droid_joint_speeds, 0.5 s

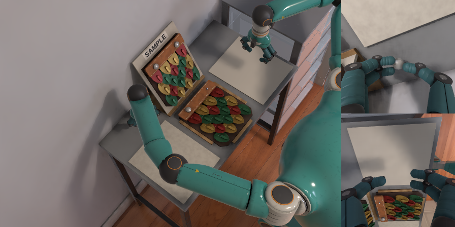R joints 123 96 -76 123 -72 91 61, 431 -288 120, 1 0 -100, -99 11 -1, 44, tips 0 -31 129, 12 30 131, -12 30 130. L joints 120 45 -81 57 -84 84 99, 680 136 36, 7 -3 -100, 50 87 1, 13, tips 0 17 129, 12 -13 130, -12 -13 131. Torso joints 329. Base. Camera 72 649 1546, 32 -35 -88, -84 -54 -9

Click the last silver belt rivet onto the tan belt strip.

[-0.01, 0.00, 0.00, 0.00, 0.00, -0.01, 0.00, 0.66, 0.000, 0.000, 0.000, 0.000, 0.000, 0.000, 0.000, 0.000, 0.000, 0.15, 0.19, -0.02, 0.86, 0.08, 0.05, 0.71, 1.00, 0.000, -0.010, -0.006, 0.000, 0.009, -0.005, 0.000, 0.008, -0.003, 0.002, 0.000, 0.000, 0.000]
